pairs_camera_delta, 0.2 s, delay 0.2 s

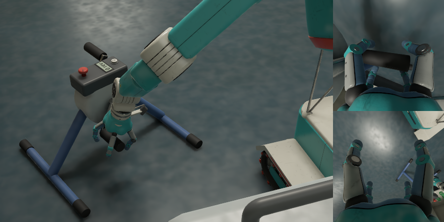R 416 -350 1354, 3 79 62, -96 19 -20, 126, tips 0 -73 123, 72 0 123, 0 72 123, -72 0 123. L -163 95 1404, -26 70 66, 96 28 9, 77, tips 0 45 123, 45 0 124, 0 -45 124, -45 0 124. Camera 1063, -3 -79 -62

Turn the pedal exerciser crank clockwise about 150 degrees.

R: position x=+0 y=+0 z=+0 | L: position x=-4 y=+13 z=+13 rotation rx=+0.0 ry=-0.1 rz=+0.1 grip=-38 thumb thumb_x=+0 thumb_y=-22 thumb_z=+0 index index_x=-21 index_y=+0 index_z=+0 middle middle_x=+0 middle_y=+21 middle_z=+0 ring ring_x=+21 ring_y=+0 ring_z=+0
